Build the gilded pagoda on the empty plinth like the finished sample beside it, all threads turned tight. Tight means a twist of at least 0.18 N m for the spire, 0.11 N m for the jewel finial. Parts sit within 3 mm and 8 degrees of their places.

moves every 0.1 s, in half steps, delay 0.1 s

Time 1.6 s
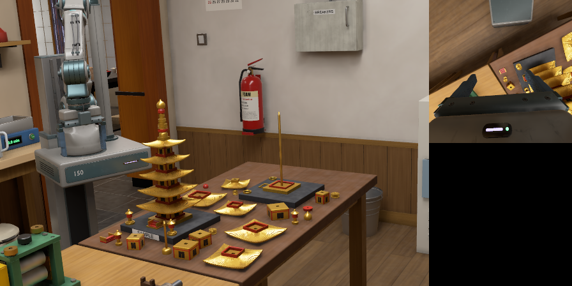C513 R398600663500600500583500556110e385493736

hold
R498500499
B500500502
R496500499 B500500505
R496500499500502500500 B500500508
R493500500 B500500510
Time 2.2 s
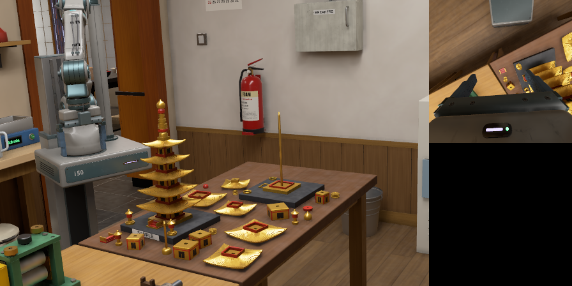C513 R398600663500600500583500556110e385493736

R491500498500502500500 B500500512
R486500495500504500500 B500500514
R484500495 B500500516
R479500494500506500500 B500500517
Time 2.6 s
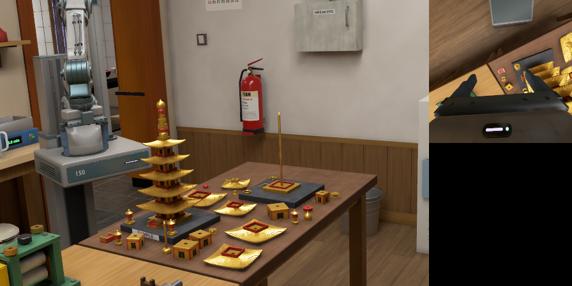C513 R400600664500600500582500557110e386493736

R475500493500506500500 B500500519
R473500492500506500500 B500500521
R472500491500506500500 B500500522
R470500490500508500500 B500500523
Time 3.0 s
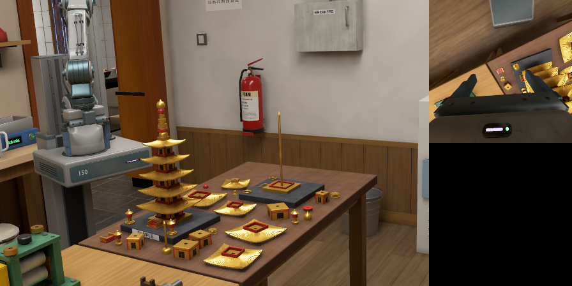C513 R401600664500600500581499559110e387493737

R466500489500510500500 B500500523
R466500489500510500500 B500500524
R463500489500508500500 B500500525
R463500489500508500500 B500500525
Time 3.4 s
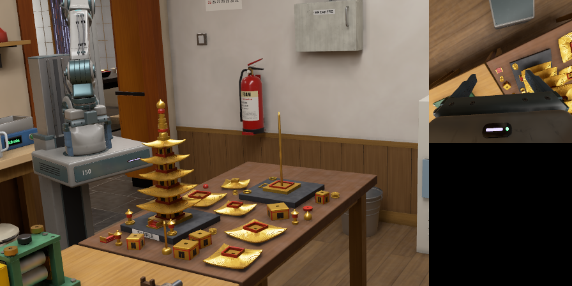C513 R402600665500600500581499559110e389493737

R461500488500510500500 B500500525
R461500488500510500500 B500500525
R461500488500510500500 B500500525
R463498486499510502500 B500500524
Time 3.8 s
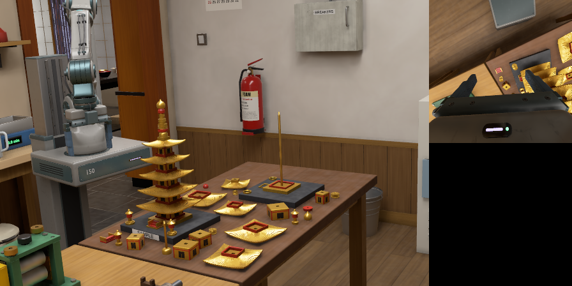C513 R402600665501600501581499559110e390493738

R463498486499510502500 B500500523
R461500488500510500500 B500500522
R461500488500510500500 B500500521
R466500489500508500500 B500500520
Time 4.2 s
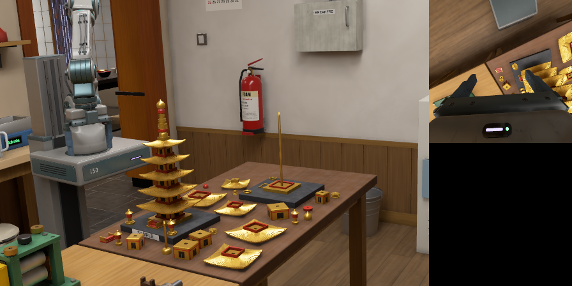C513 R402600665500600500581499559110e391493738

R469500488500508500500 B500500519
R470500490500508500500 B500500517
R470500490500508500500 B500500514
R473500492500506500500 B500500512
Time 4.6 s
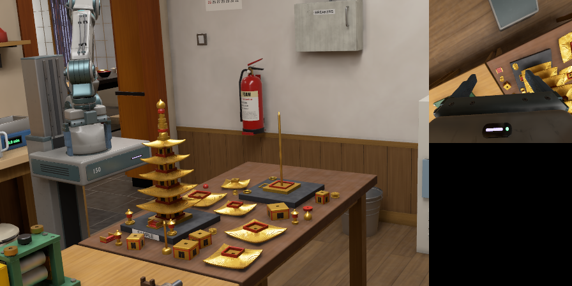C513 R401600664500600500581500558110e392494738

R475500493500506500500 B500500510
R479500494 B500500509
R484500495500504500500 B500500506
R488500496500504500500 B500500504
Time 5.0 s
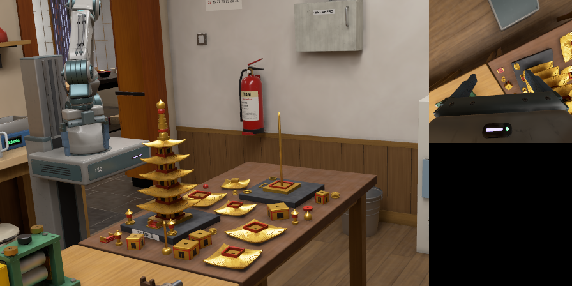C513 R400600664500600500582499558110e392494738

R488500496
R488500499500502500500
R490500500 B501500499
R490500503 B503500499
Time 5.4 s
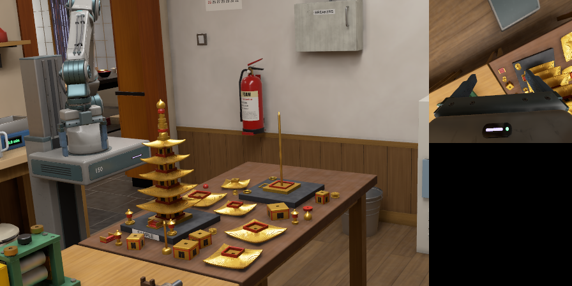C513 R398600663501600500583499556110e392494738

R492500504 B504500499
R494500505 B505500500
R492500507 B505500500
R490500507 B506500500
